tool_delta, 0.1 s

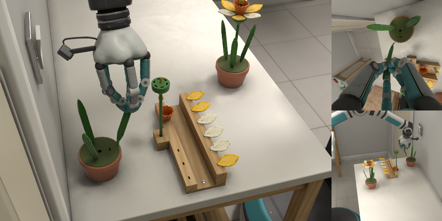R -71 514 577, 14 92 -37, 74 16 65, 0, tips 0 -7 147, 14 -3 146, 7 6 147, -5 7 148, -13 -4 146. Base. Camera 704, 0 68 74, 100 0 0

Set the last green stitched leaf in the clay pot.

R513491497510495527505t500512493i484504490m487486487r512481485l514506491
